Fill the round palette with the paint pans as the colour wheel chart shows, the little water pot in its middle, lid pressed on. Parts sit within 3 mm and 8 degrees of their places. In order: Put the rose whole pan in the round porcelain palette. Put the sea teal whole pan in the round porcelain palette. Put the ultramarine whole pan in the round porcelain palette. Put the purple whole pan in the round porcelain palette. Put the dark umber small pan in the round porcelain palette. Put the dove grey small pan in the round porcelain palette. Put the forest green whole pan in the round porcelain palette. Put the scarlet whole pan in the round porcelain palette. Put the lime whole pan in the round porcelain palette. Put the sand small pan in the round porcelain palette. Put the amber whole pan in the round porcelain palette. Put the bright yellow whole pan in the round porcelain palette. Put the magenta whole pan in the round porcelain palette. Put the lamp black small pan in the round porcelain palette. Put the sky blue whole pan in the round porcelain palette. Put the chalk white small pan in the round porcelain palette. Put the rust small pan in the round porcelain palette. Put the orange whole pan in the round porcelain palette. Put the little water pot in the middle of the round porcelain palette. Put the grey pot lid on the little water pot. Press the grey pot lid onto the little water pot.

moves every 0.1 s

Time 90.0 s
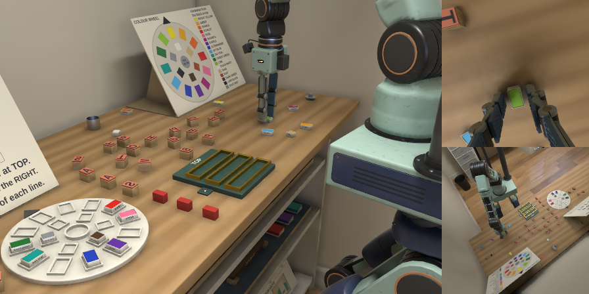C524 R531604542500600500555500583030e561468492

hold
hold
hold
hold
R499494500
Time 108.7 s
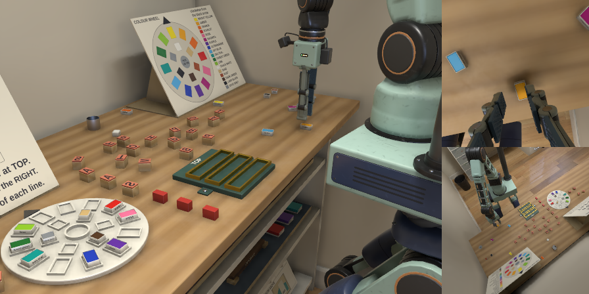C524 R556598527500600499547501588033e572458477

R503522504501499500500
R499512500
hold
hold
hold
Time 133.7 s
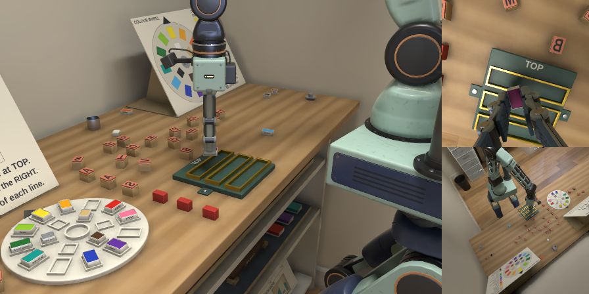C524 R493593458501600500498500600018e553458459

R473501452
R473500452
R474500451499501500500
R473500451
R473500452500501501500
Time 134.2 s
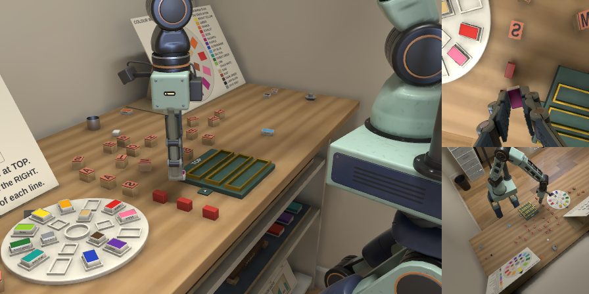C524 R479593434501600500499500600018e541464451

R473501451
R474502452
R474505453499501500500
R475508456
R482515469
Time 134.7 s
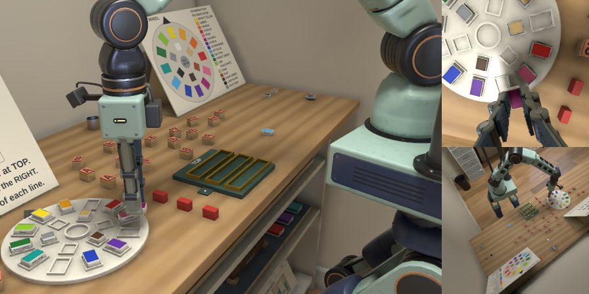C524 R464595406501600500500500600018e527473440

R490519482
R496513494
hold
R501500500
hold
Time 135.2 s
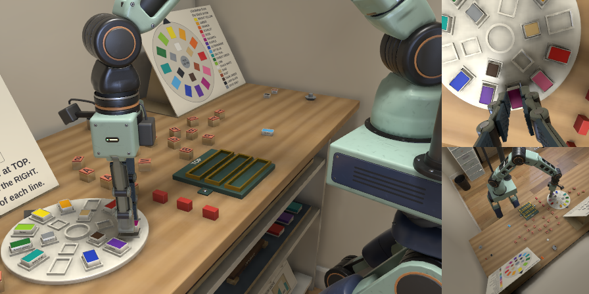C524 R462600403501600500500500600018e523477438

hold
R500501501
R500503501
R500506501
R500507500
R500505500
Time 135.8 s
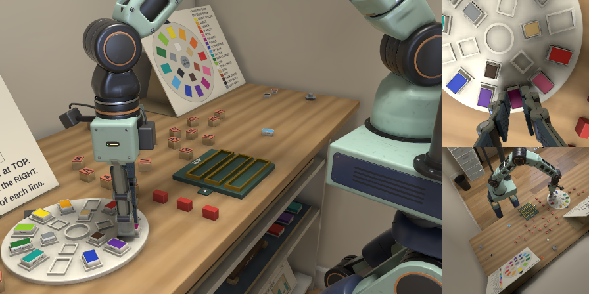C524 R462602403500600500500500600018e522478437

hold
hold
R501501500500500500514
R501501500500500500507
R500501500
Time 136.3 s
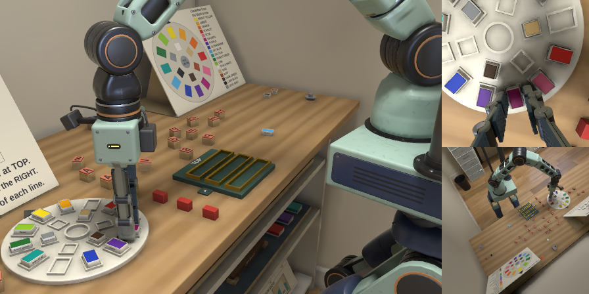C524 R462603403500600500500500600025e522478437

hold
R501493502
R502480506500501500500
R507475518500502500506
R513480535500502500500
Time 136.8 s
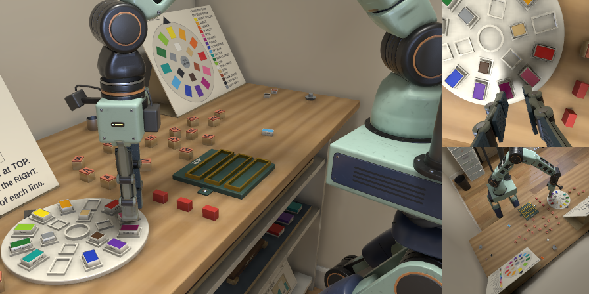C524 R464595409500600500502500600029e526474440

R517489547500502500500
R518494550500503500500
R519498550500503499500
R520499551501503499500
R520500551501503499500
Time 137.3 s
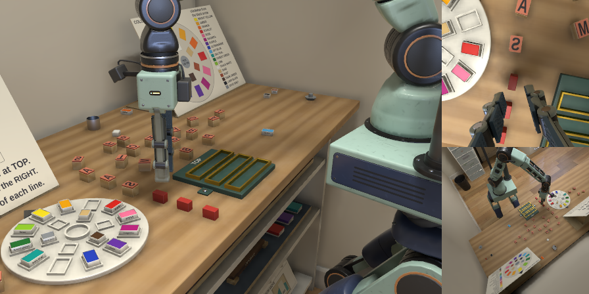C524 R475593436500600500507500600031e538465451

R519500551
R519500551500502500500
R519500551500503500500
R520500552501503499500
R519500552501503499500
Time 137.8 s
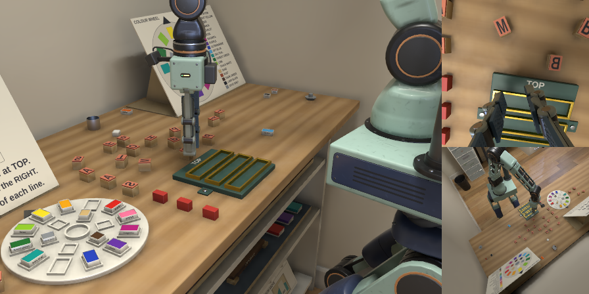C524 R485593465500600499512501599031e547461460

R519500551501503500500
R520500551501503500500
R520500551501503500500
R520500551
R519500550500502499500
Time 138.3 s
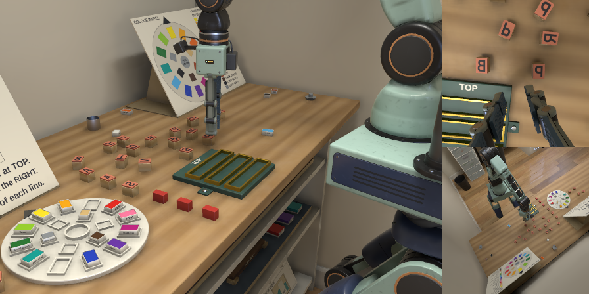C524 R496593492500600500517501599031e554461468

R520500551500503499500
R519500550501503500500
R519500551501503500500
R519500551501503500500
R520501551501503499500
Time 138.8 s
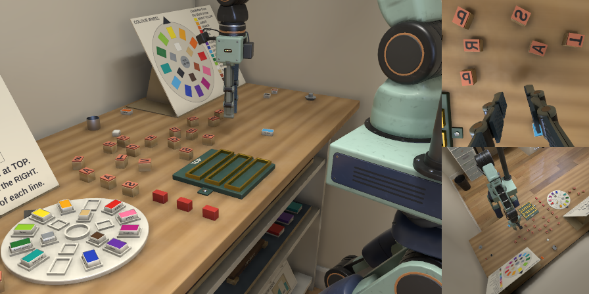C524 R507593520500600499522501597031e557463479

R520500551501503499500
R519500551501503500500
R519500550e508511524
R520500551501503500500e508512526
R519500550501503500500
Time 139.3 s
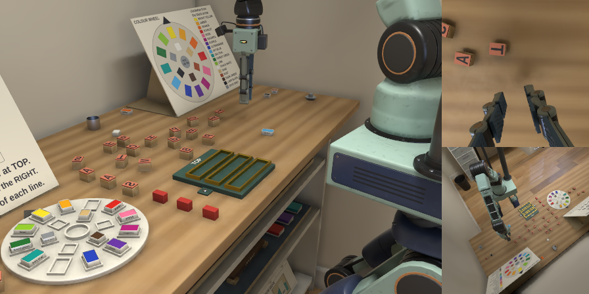C524 R518593548500600499527500596031e561469492

R519500550501503500500
R520501551501503500500
R520501551501502500500
R519500550501502500500
R520500550501503500500
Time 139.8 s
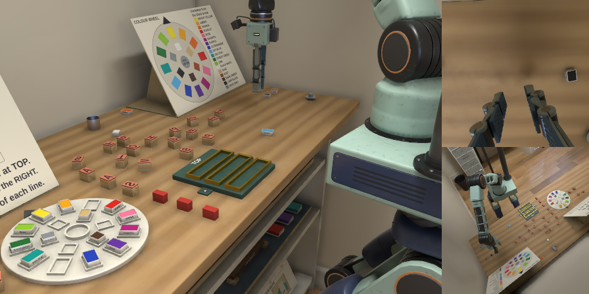C524 R528593576500600500532500595031e563479507

R519503549501503500500
R518505549501503500500
R515509541
R511515527501501500500
R505515514501501500500
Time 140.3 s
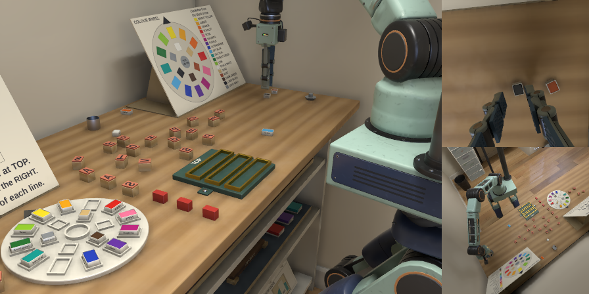C524 R536597596500600499535501594031e565495520

R502507505
hold
hold
hold
R499506500
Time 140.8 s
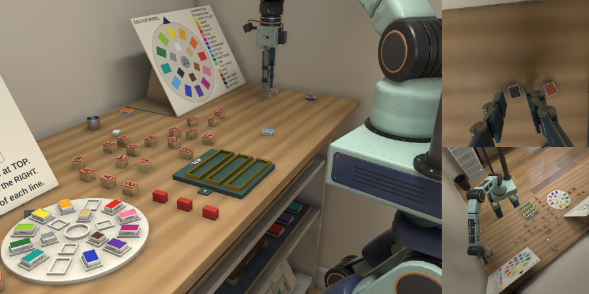C524 R537599598500600500536500593031e565496521

R498511500500501500500
R498515500
R499514500
R500509500
hold
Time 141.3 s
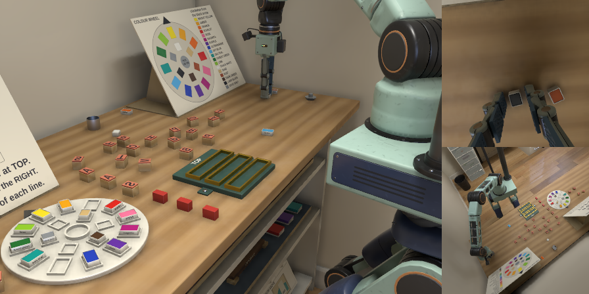C524 R536605597500600500537500593031e565499522

hold
hold
R500500500500500500479
hold
hold
hold
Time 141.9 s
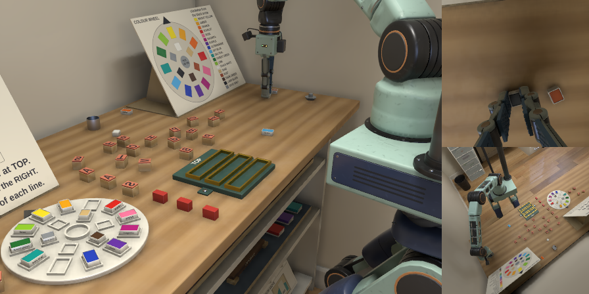C524 R536605597500600500537500593017e565499522

hold
hold
R500492499
R499477498500501500500
R494471488500503500500
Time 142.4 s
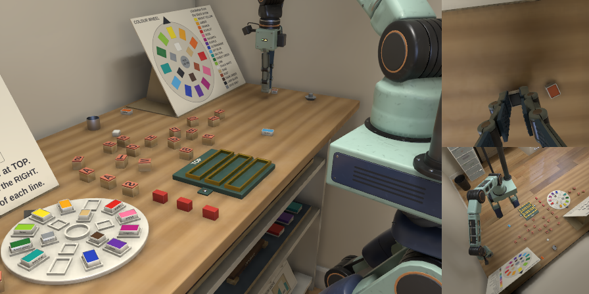C524 R536598597500600501538499592016e565497521

R486476471500505500500
R480485458499507500500
R478491453499508500500
R478497452499508500500
R477499451499508500500
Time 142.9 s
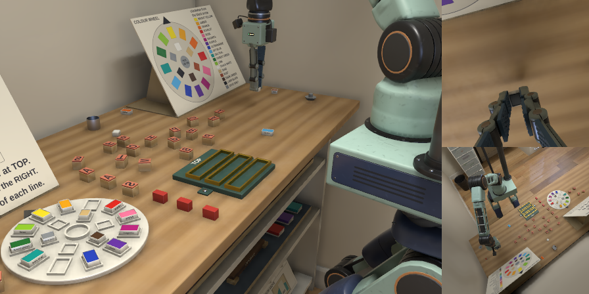C524 R525593573500600501550499586016e561480507

R477499452499508500500
R477500451499508500500
R477500451499508500500
R477500451499508500500
R478500452499508500500
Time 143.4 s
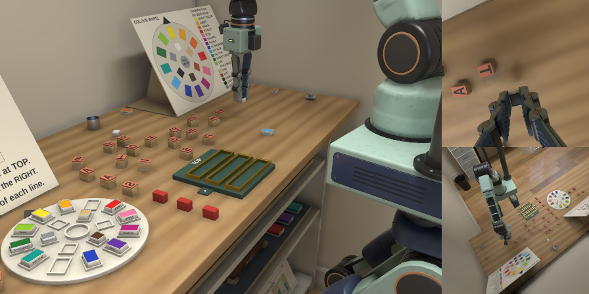C524 R513593549500600501562499578016e556470492

R478500452499508500500
R477500451499508500500
R477500452499508500500
R478500451499508500500
R478499452499507500500
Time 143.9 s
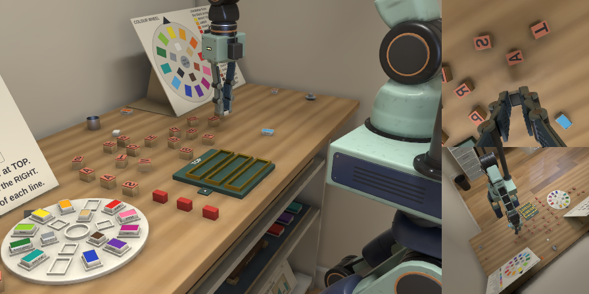C524 R500593519501600500574499567016e551465479

R477499452499507500500
R477500451499508500500
R477501451500508501500
R477500451500508501500
R477500451499508500500
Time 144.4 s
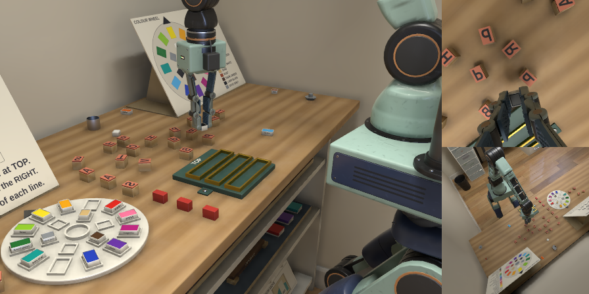C524 R487593493500600501584499555016e547463467

R478500451499508500500
R477500452499508500500
R477500451499508500500
R477500452499508500500
R478500451499508501500
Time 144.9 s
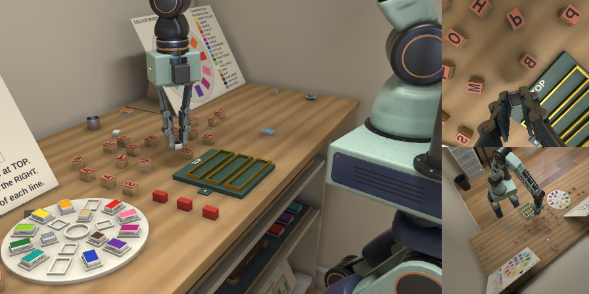C524 R475593466501600500591499541016e540465456

R478500450500508501500
R478500452500508500500
R477500452499508500500
R477500451499508500500
R478500452500507501500
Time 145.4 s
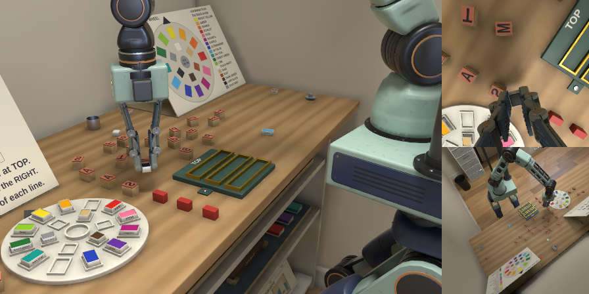C524 R462593439501600500596499527016e532469445

R478500452499508501500
R478500452499508501500
R477500451499508500500
R478501451500508500500
R477502451500508501500
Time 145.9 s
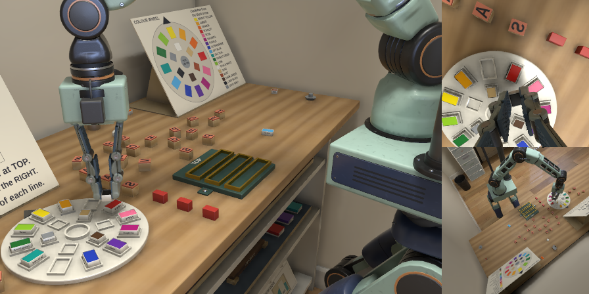C524 R450593412501600500599499511016e524477432

R478504452499507501500
R479507454499507501500
R482512462499507501500
R489519475499505500500
R495517489
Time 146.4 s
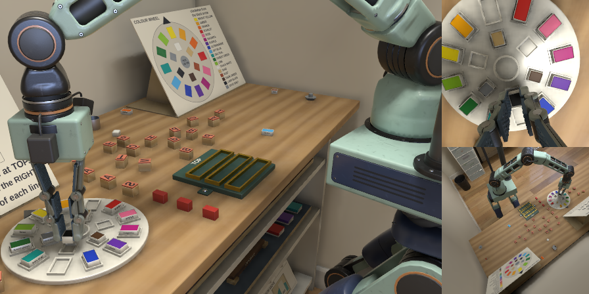C524 R441599393501600500600499500016e516491420

R498508497500501501500
hold
hold
hold
R499502501
R499504501
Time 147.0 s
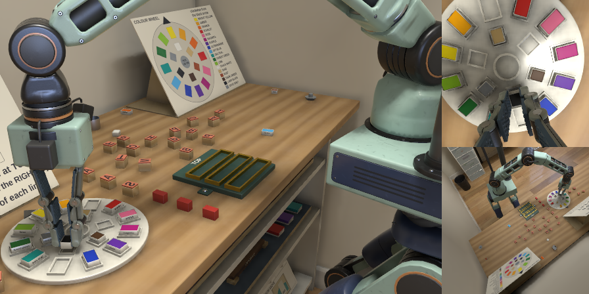C524 R441600393500600500600500499016e515492419

R500506501
R500506500
R500504500
hold
hold
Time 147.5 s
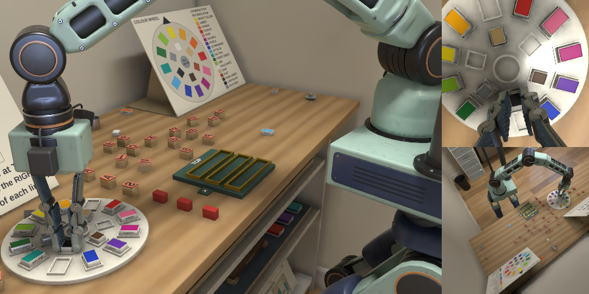C524 R441603393500600500600500499016e514493419

R500501500500500500515
R500501500500500500507
hold
hold
R502493502500499500500
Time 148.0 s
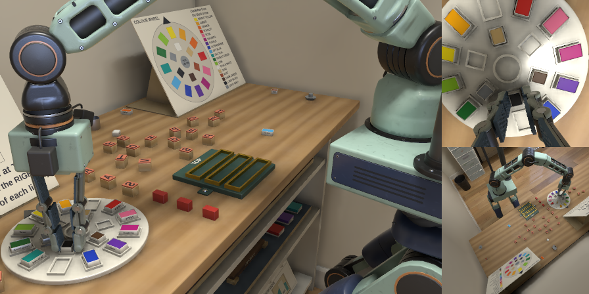C524 R441603393500600500600500499023e514493419

R504480505500497500500
R511474516500494500510e512477516
R522480531500490500500
R529488542500487500500
R532494544500486500500
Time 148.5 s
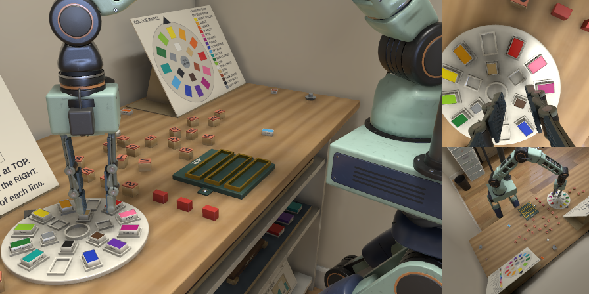C524 R451593407499600500599501517033e522480428

R532498546500486499500
R532500546500486499500
R532500545501486499500
R533500546501486499500
R533500546500486499500
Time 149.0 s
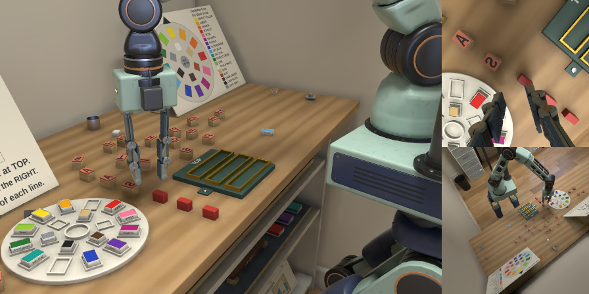C524 R469593433500600499591501543033e535467442

R532500546500487499500
R532499545501487500500
R533500546501486500500
R533500546501486499500
R532500546501486499500
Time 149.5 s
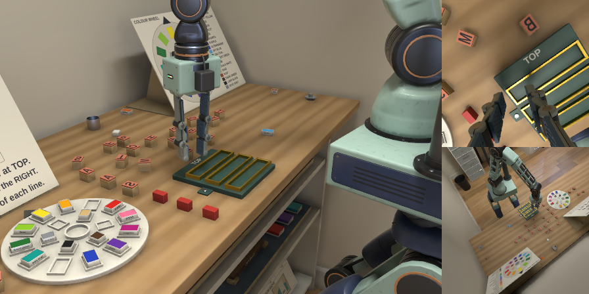C524 R487593458500600499576501564033e547460452

R532500546501486499500
R532500546501487499500
R532500546501487499500
R533500546501486499500
R533500546501486500500
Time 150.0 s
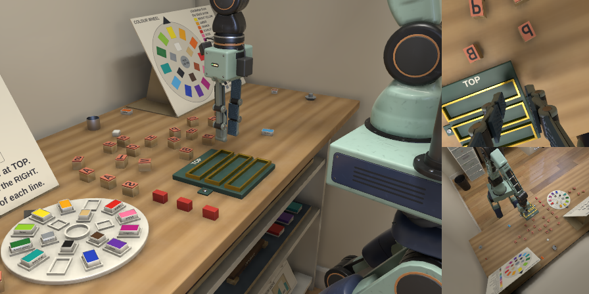C524 R505593483500600499557501582033e558457460

R533500545501486500500
R532500545501486499500
R532500545501486499500
R532502546501486499500
R532505544501487499500
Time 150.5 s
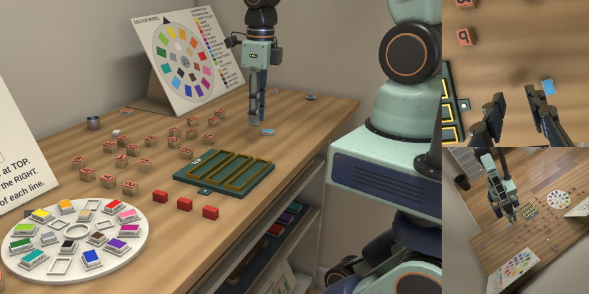C524 R523593508500600499534501594033e565457468

R527509537501489499500
R517515524501492500500
R508514513501495500500
R503507504
hold
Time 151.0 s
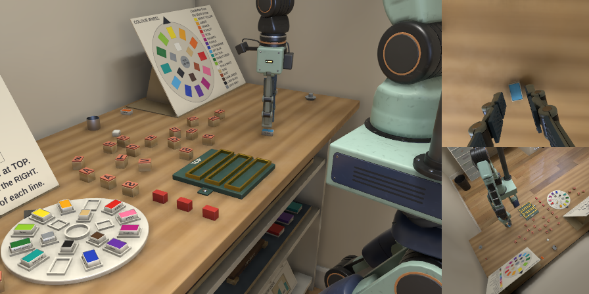C524 R530599517500600500524500597033e565459476

hold
hold
R500505501500503500500
R500510501500506500500
R500513501
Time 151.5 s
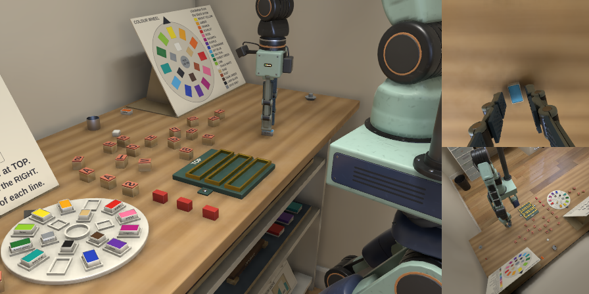C524 R530601517500600500528500596033e563460477

R500513500
R500508500
hold
hold
R500500500500501500479
hold
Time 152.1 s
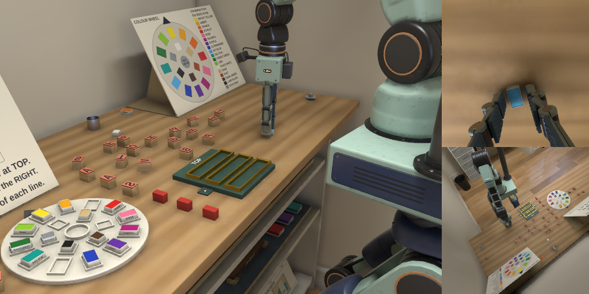C524 R530604517500600500529500596033e561462479

hold
hold
hold
hold
R500498499
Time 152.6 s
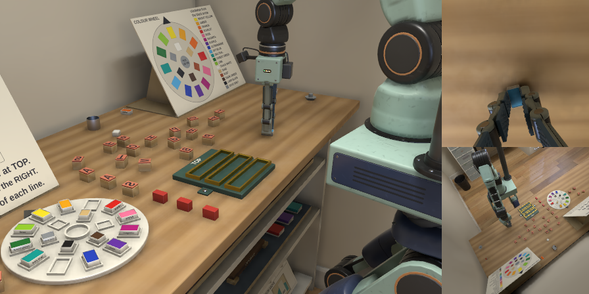C524 R530604517500600500530500596018e561462479

R499485498
R496473494500502500500
R486473479500507500500
R476482464500510500500
R470491456500512500500
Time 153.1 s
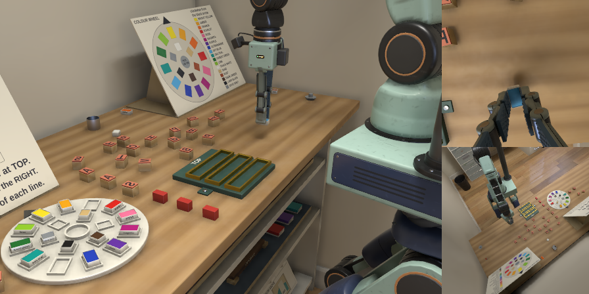C524 R524594508500600501538499593018e565457468

R469496453499513500500
R469498453499512500500
R469500453499512500500
R469500452499513501500
R469500452499513501500
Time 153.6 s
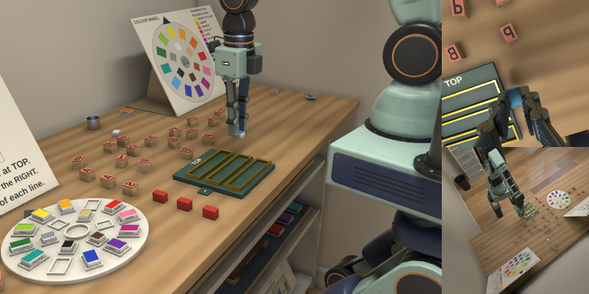C524 R507593483501600501559499581018e560456460

R469500453499512501500
R469501453498512501500
R469500453498513501500
R470500454499513500500
R470500454500512500500
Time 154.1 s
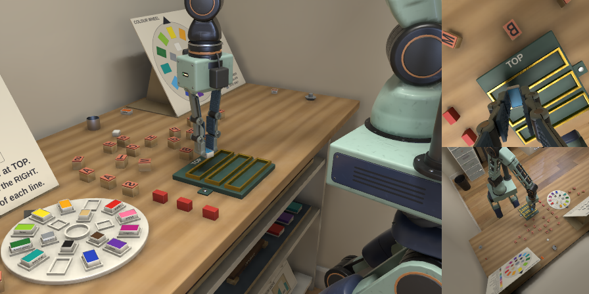C524 R492593460500600500575500566018e550459453

R469500453499512501500
R470500453499513501500
R470500454499513501500
R469500453499512501500
R469500453499512500500
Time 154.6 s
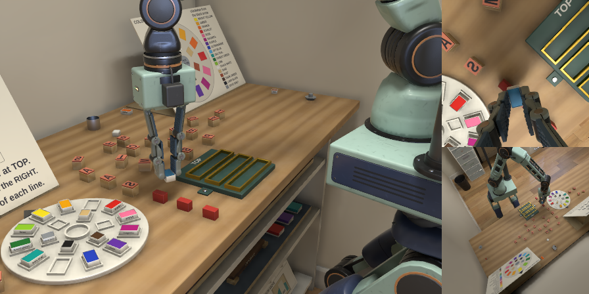C524 R473593432500600500589500545018e538465443

R470500454500512500500
R470501454500512501500
R471501455499512501500
R470500454499513501500
R469500454499512501500
